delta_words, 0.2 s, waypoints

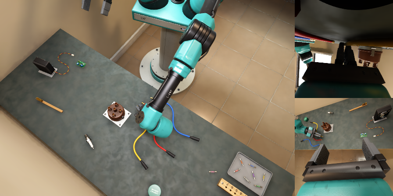R -236 637 691, -29 59 -75, -87 16 46, 94. L -52 912 338, -47 62 63, -82 -3 -58, 5. Camera 938, -2 92 40, 100 2 0

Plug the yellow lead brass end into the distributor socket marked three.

R right 0 L left 4 up 23 near 8 tipnear 5 cw 3 tipleft 4 close 5
